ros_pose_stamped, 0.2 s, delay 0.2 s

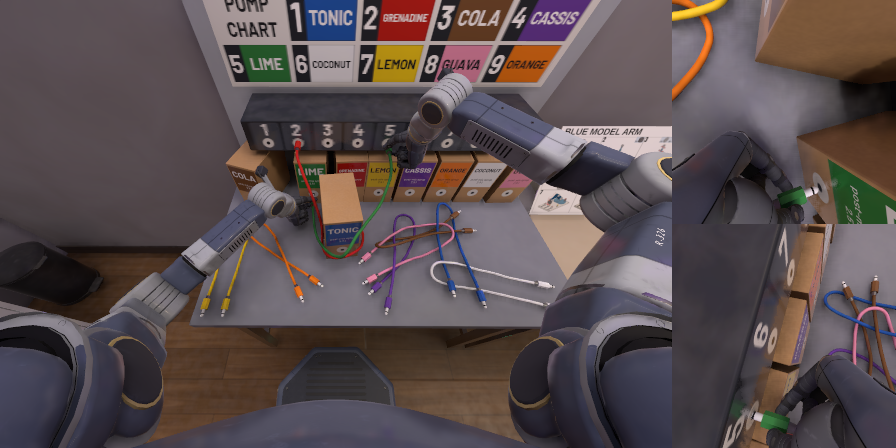R 637 -152 1036, 54 60 -59, 1 -71 -71, 5, tips 15 32 124, 16 59 126, 7 45 62, -10 43 56, -22 42 51. L 602 81 852, 58 -71 -39, -6 -51 86, 6, tips 17 -31 125, 16 -59 126, 6 -46 62, -10 -43 55, -22 -43 50. Base. Head 0 55. Camera 106 0 1441, 57 0 -82, 0 -100 0
right_pose: {position: {x: 0.6373, y: -0.1520, z: 1.0361}, orientation: {x: -0.886, y: 0.104, z: -0.262, w: 0.370}}
right_gripper: {position: 0.0051}
right_thumb: {thumb_x: 0.0150, thumb_y: 0.0316, thumb_z: 0.1237}
right_index: {index_x: 0.0156, index_y: 0.0585, index_z: 0.1258}
right_middle: {middle_x: 0.0069, middle_y: 0.0450, middle_z: 0.0623}
right_ring: {ring_x: -0.0100, ring_y: 0.0429, ring_z: 0.0561}
right_little: {little_x: -0.0220, little_y: 0.0418, little_z: 0.0507}
left_pose: {position: {x: 0.6021, y: 0.0811, z: 0.8519}, orientation: {x: 0.824, y: 0.128, z: 0.279, w: 0.476}}
left_gripper: {position: 0.0061}
left_thumb: {thumb_x: 0.0170, thumb_y: -0.0310, thumb_z: 0.1248}
left_index: {index_x: 0.0157, index_y: -0.0586, index_z: 0.1258}
left_middle: {middle_x: 0.0064, middle_y: -0.0456, middle_z: 0.0621}
left_ring: {ring_x: -0.0102, ring_y: -0.0428, ring_z: 0.0554}
left_little: {little_x: -0.0221, little_y: -0.0425, little_z: 0.0504}
base: {forward: 0.0000, left: 0.0000, turn_left: 0.000}
head: {pan: 0.000, tilt: 0.960}

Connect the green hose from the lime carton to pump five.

right_pose: {position: {x: 0.6382, y: -0.1521, z: 1.0361}, orientation: {x: -0.885, y: 0.104, z: -0.262, w: 0.369}}
right_gripper: {position: 0.0000}
right_thumb: {thumb_x: 0.0190, thumb_y: 0.0486, thumb_z: 0.1179}
right_index: {index_x: 0.0187, index_y: 0.0397, index_z: 0.1187}
right_middle: {middle_x: 0.0069, middle_y: 0.0450, middle_z: 0.0622}
right_ring: {ring_x: -0.0102, ring_y: 0.0427, ring_z: 0.0560}
right_little: {little_x: -0.0215, little_y: 0.0413, little_z: 0.0510}
left_pose: {position: {x: 0.6099, y: 0.0817, z: 0.8527}, orientation: {x: 0.824, y: 0.128, z: 0.280, w: 0.476}}
left_gripper: {position: 0.0000}
left_thumb: {thumb_x: 0.0164, thumb_y: -0.0430, thumb_z: 0.1210}
left_index: {index_x: 0.0171, index_y: -0.0463, index_z: 0.1217}
left_middle: {middle_x: 0.0063, middle_y: -0.0457, middle_z: 0.0621}
left_ring: {ring_x: -0.0103, ring_y: -0.0428, ring_z: 0.0554}
left_little: {little_x: -0.0216, little_y: -0.0421, little_z: 0.0507}
base: {forward: 0.0001, left: 0.0000, turn_left: 0.000}
head: {pan: 0.001, tilt: 0.958}
